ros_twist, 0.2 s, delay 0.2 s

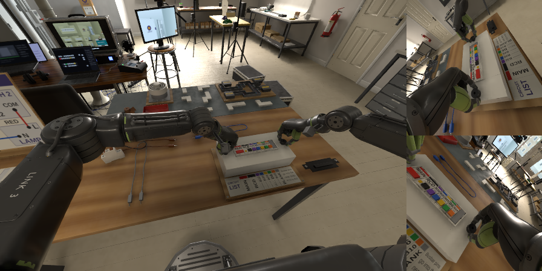R 456 -424 94, -1 1 -100, 95 30 0, 9, tips 12 30 124, 17 63 125, 7 44 66, -10 41 58, -21 40 53. L 443 -163 94, 1 1 -100, -35 94 0, 8, tips 12 -30 124, 17 -63 125, 6 -44 65, -10 -40 58, -21 -40 53. Camera 103 -17 566, 68 -11 -73, -16 -99 0

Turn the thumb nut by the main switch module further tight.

right_twist: {linear: {x: 0.001, y: 0.001, z: 0.003}, angular: {x: -0.02, y: 0.01, z: -1.45}}
right_gripper: {position: 0.000}
right_thumb: {thumb_x: 0.000, thumb_y: 0.000, thumb_z: 0.000}
right_index: {index_x: 0.000, index_y: 0.000, index_z: 0.000}
right_middle: {middle_x: 0.000, middle_y: 0.000, middle_z: 0.000}
right_ring: {ring_x: 0.000, ring_y: 0.004, ring_z: -0.006}
right_little: {little_x: 0.000, little_y: 0.000, little_z: 0.000}
left_twist: {linear: {x: 0.005, y: 0.002, z: 0.000}, angular: {x: 0.01, y: -0.01, z: -1.45}}
left_gripper: {position: 0.000}
left_thumb: {thumb_x: 0.000, thumb_y: 0.000, thumb_z: 0.000}
left_index: {index_x: 0.000, index_y: 0.000, index_z: 0.000}
left_middle: {middle_x: 0.000, middle_y: -0.003, middle_z: -0.006}
left_ring: {ring_x: 0.000, ring_y: -0.003, ring_z: -0.006}
left_little: {little_x: 0.000, little_y: 0.000, little_z: 0.000}
